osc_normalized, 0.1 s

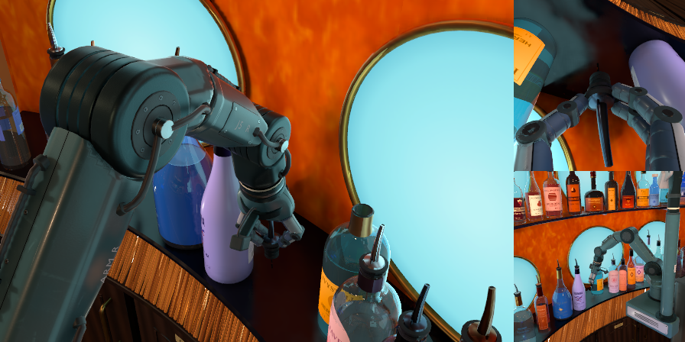R 561 65 156, 25 14 -96, -49 87 0, 19, tips 0 -17 121, 10 17 123, -10 17 123. Camera 173 -410 706, 49 65 -57, 80 -60 0

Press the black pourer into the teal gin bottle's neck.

[-0.002, -0.038, 0.137, 0.000, 0.000, 0.000, 0.91, 0.000, 0.000, 0.000, 0.000, 0.000, 0.000, 0.000, 0.000, 0.000]
